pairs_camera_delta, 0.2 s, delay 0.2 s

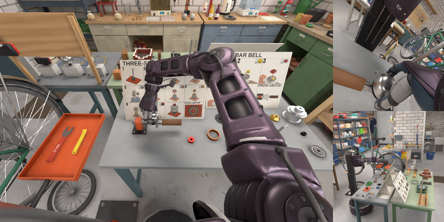R -65 22 593, 0 68 73, -32 70 -64, 65, tips 13 1 105, 20 78 106, 5 78 106, -8 34 55, -18 33 50. Base. Head -27 47. Camera 552, 0 -68 -73

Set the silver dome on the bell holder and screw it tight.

position x=+1 y=+0 z=+2 rotation rx=-0.1 ry=+0.8 rz=+0.8 grip=-13 thumb thumb_x=-1 thumb_y=+7 thumb_z=+0 index index_x=+0 index_y=-6 index_z=+0 middle middle_x=+0 middle_y=-8 middle_z=+0 ring ring_x=+0 ring_y=+0 ring_z=+0 little little_x=+0 little_y=+0 little_z=-1
